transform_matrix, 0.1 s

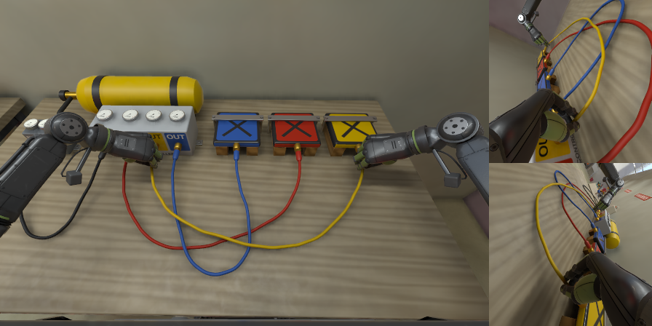R 477 -349 898, 36 0 -93, -2 100 0, 2, tips 20 37 125, 24 56 127, 6 53 127, -9 41 62, -21 39 55. L 485 276 897, 36 0 -93, 1 100 0, 1, tips 18 -38 124, 26 -56 127, 6 -53 126, -10 -40 61, -21 -39 55. Base. Head 0 53. Camera 83 0 1419, 61 0 -79, 0 -100 0
right matrix: -0.933 -0.017 0.360 0.477 -0.017 1.000 0.001 -0.349 -0.360 -0.005 -0.933 0.898; gripper: 0.002; thumb: 0.020 0.037 0.125; index: 0.024 0.056 0.127; middle: 0.006 0.053 0.127; ring: -0.009 0.041 0.062; little: -0.021 0.039 0.055
left matrix: -0.931 0.012 0.364 0.485 0.012 1.000 -0.004 0.276 -0.364 0.000 -0.932 0.897; gripper: 0.001; thumb: 0.018 -0.038 0.124; index: 0.026 -0.056 0.127; middle: 0.006 -0.053 0.126; ring: -0.010 -0.040 0.061; little: -0.021 -0.039 0.055
base: 0.000 0.000 0.000
head: 0.001 0.926

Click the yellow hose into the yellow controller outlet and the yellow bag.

right matrix: -0.926 -0.009 0.377 0.491 -0.010 1.000 -0.001 -0.350 -0.377 -0.005 -0.926 0.899; gripper: 0.000; thumb: 0.020 0.072 0.108; index: 0.019 0.033 0.118; middle: 0.005 0.035 0.116; ring: -0.010 0.041 0.059; little: -0.021 0.039 0.053
left matrix: -0.923 0.004 0.384 0.500 0.003 1.000 -0.001 0.277 -0.384 0.000 -0.923 0.899; gripper: 0.000; thumb: 0.019 -0.071 0.108; index: 0.019 -0.034 0.118; middle: 0.005 -0.036 0.116; ring: -0.010 -0.040 0.058; little: -0.021 -0.039 0.053
